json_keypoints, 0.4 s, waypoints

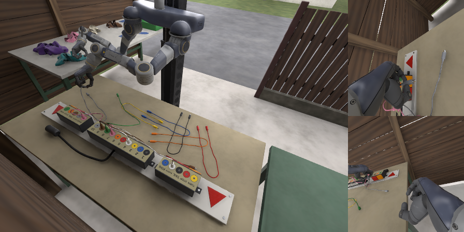R 400 -430 921, 7 82 -57, 100 -9 0, 11, tips 18 28 107, 18 66 108, 6 44 74, -9 40 66, -21 39 59. L 575 -80 908, 27 33 -91, -77 63 0, 2, tips 18 -34 106, 18 -57 108, 6 -45 63, -10 -43 56, -22 -42 51. Base. Camera 861 804 1482, -57 -43 -70, -65 76 6
{"right": {"points": [391.0, -528.2, 989.5, 384.3, -428.7, 921.0, 415.4, -431.5, 921.0], "thumb": [17.8, 28.3, 106.7], "index": [17.7, 65.5, 107.5], "middle": [6.4, 43.6, 74.4], "ring": [-9.5, 39.9, 65.8], "little": [-21.4, 39.5, 59.4]}, "left": {"points": [543.1, -119.6, 1016.5, 566.7, -73.4, 907.7, 583.7, -87.3, 907.7], "thumb": [17.8, -33.9, 106.4], "index": [18.5, -56.8, 107.9], "middle": [6.0, -45.0, 62.5], "ring": [-9.7, -43.0, 55.7], "little": [-21.8, -41.8, 50.8]}, "base": [0.0, 0.0, 0.000]}

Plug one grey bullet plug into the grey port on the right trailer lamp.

{"right": {"points": [391.2, -528.2, 989.5, 384.2, -428.7, 921.0, 415.8, -431.5, 921.0], "thumb": [17.7, 27.8, 106.6], "index": [17.7, 65.7, 107.6], "middle": [5.7, 43.4, 74.1], "little": [-21.2, 39.4, 59.1]}, "left": {"points": [553.7, -81.3, 994.8, 617.5, -17.2, 915.3, 630.4, -33.2, 915.4], "thumb": [17.9, -39.6, 103.4], "index": [19.3, -51.3, 105.2], "middle": [6.0, -44.2, 63.2], "ring": [-9.9, -42.5, 55.7], "little": [-21.4, -41.9, 50.8]}, "base": [0.0, 0.2, 0.000]}
